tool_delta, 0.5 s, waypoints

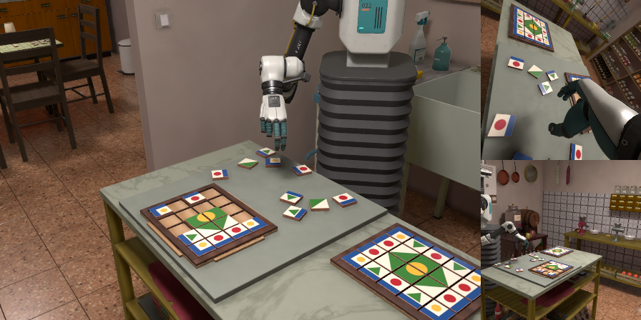R 97 595 1318, 0 100 0, 0 0 -100, 60, tips 15 9 124, 24 84 126, 6 85 126, -10 40 66, -21 39 60. Base. Camera 751, -1 45 90, 100 3 0

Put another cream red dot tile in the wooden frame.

R575445598500500460499t500500500i500500500m500500500r500500500l500500500 B500500500
